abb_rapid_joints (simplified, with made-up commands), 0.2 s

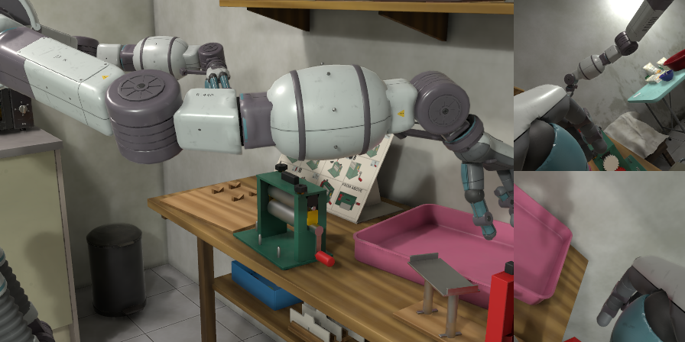R joints 70 59 -41 48 72 -51 -33, 802 -811 1053, 11 -25 -96, 99 12 8, 26, tips 21 26 154, 22 90 155, 9 54 93. L joints 75 54 -68 93 140 -64 -79, 633 137 1091, -6 -52 -85, 12 84 -52, 40, tips 22 -28 153, 30 -88 155, 6 -88 154. Torso joints 547. Camera 60 -1564 1433, 36 89 -28, 93 -38 -1
T_ROB_R: MoveAbsJ [70.2,59.5,-40.9,47.7,72.2,-51.3,-33.4], v10, fine, tool0;
T_ROB_R: g_MoveTo 26.0;
T_ROB_R: Set_thumb [20.8,25.6,153.8];
T_ROB_R: Set_index [22.1,89.7,154.8];
T_ROB_R: Set_middle [8.8,54.4,92.5];
T_ROB_L: MoveAbsJ [74.6,53.9,-68.4,92.8,140.3,-63.6,-79.3], v10, fine, tool0;
T_ROB_L: g_MoveTo 40.1;
T_ROB_L: Set_thumb [21.7,-27.6,153.3];
T_ROB_L: Set_index [30.2,-87.8,154.7];
T_ROB_L: Set_middle [5.7,-88.3,154.4];
Set_torso [547.2];

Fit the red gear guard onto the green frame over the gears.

T_ROB_R: MoveAbsJ [72.5,58.2,-42.2,45.0,67.4,-49.9,-33.5], v150, fine, tool0;
T_ROB_R: g_MoveTo 25.8;
T_ROB_R: Set_thumb [21.0,25.7,153.8];
T_ROB_R: Set_index [21.5,89.6,154.7];
T_ROB_R: Set_middle [8.7,54.4,91.8];
T_ROB_L: g_MoveTo 40.3;
T_ROB_L: Set_thumb [21.7,-27.8,153.3];
T_ROB_L: Set_index [30.2,-87.4,154.7];
T_ROB_L: Set_middle [5.7,-87.7,154.4];
